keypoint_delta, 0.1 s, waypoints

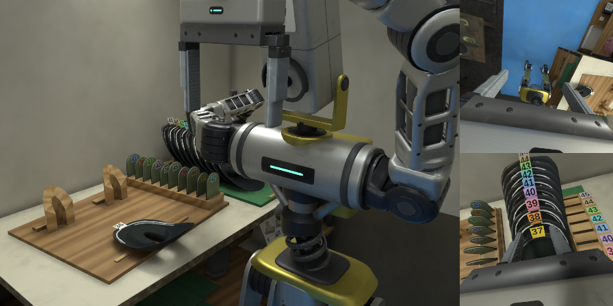R -29 412 1536, -57 68 47, 63 -1 78, 52. L 1 97 459, 0 100 0, -78 0 63, 110. Base. Camera 628, 0 31 95, 100 -1 0

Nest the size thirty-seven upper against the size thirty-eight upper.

R504491498498499500498500500 L499500500 B500500500
